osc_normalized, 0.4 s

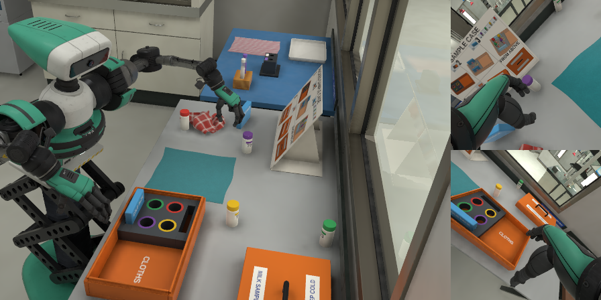R 438 -353 235, 1 1 -100, 91 41 1, 96, tips 15 -12 123, 21 106 124, 4 106 125, -13 107 122, -28 104 102. L 452 426 112, 0 -1 -100, -100 -8 0, 46, tips 15 -16 124, 24 -77 126, 6 -78 125, -10 -40 66, -21 -39 59. Base. Camera 1121 -993 1014, -36 75 -55, 89 45 4

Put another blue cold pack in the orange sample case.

[0.000, 0.000, 0.000, 0.000, 0.000, 0.000, -1.00, 0.000, 0.000, 0.000, 0.000, 0.000, 0.000, 0.000, 0.000, 0.000, 0.000, 0.000, 0.000, 0.000, 0.000, 0.000, 0.004, 0.565, -0.029, 0.009, 0.001, -0.025, 0.05, 0.000, 0.000, 0.000, 0.000, 0.000, 0.000, 0.000, 0.000, 0.000, 0.000, 0.000, 0.000, 0.000, 0.000, 0.000, 0.000, 0.000, 0.000]
